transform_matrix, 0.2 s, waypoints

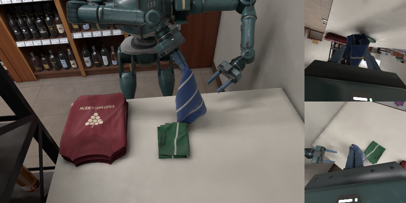R 510 166 1125, 50 49 -71, 70 -71 1, 3. L 424 332 923, 41 -78 -47, 88 47 1, 60. Base. Camera 1195 50 1678, -68 -2 -73, 4 100 -6
right matrix: 0.507 0.700 0.503 0.510 0.504 -0.714 0.486 0.166 0.700 0.007 -0.714 1.125; gripper: 0.003
left matrix: -0.213 0.885 0.415 0.424 0.415 0.466 -0.781 0.332 -0.884 0.006 -0.467 0.923; gripper: 0.060
base: 0.000 0.000 0.000

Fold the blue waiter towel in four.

right matrix: 0.520 0.681 0.516 0.517 0.490 -0.732 0.473 0.180 0.700 0.007 -0.714 1.122; gripper: 0.000
left matrix: -0.222 0.876 0.427 0.431 0.419 0.482 -0.770 0.342 -0.880 0.008 -0.474 0.923
